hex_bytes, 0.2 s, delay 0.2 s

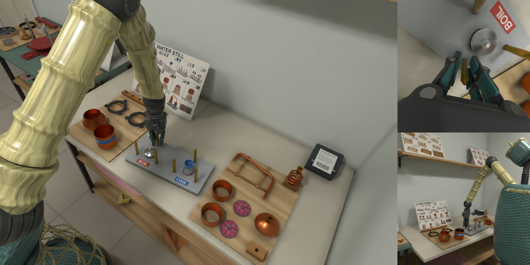R -141 850 761, -1 100 0, -100 -1 5, 21. Base. Camera 913, 4 72 69, 100 -5 0

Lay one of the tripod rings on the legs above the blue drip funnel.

7F18056507F98027F2CFF800800800
